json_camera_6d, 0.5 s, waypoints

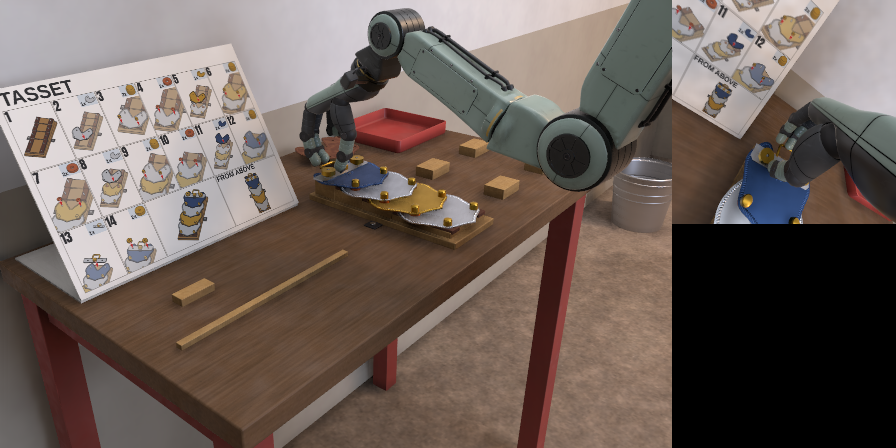R -9 -117 1177, 0 90 43, -73 -29 61, 32, tips 24 31 148, 31 82 150, 8 83 149, -13 49 80. Base. Camera 1277, -1 -90 -43
{"arm": {"position": [-0.009, -0.117, 1.177], "rotation": [-0.679, 0.320, -0.661, -0.734, -0.292, 0.613], "gripper": 0.032, "thumb": [0.024, 0.031, 0.148], "index": [0.031, 0.082, 0.150], "middle": [0.008, 0.083, 0.149], "ring": [-0.013, 0.049, 0.080]}, "base": [0.000, 0.000, 0.000]}

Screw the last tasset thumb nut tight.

{"arm": {"position": [-0.033, -0.105, 1.163], "rotation": [-0.680, 0.324, -0.658, -0.733, -0.292, 0.614], "gripper": 0.034, "thumb": [0.018, 0.030, 0.149], "index": [0.030, 0.082, 0.150], "middle": [0.008, 0.083, 0.150], "ring": [-0.013, 0.049, 0.080]}, "base": [0.000, 0.000, -0.002]}
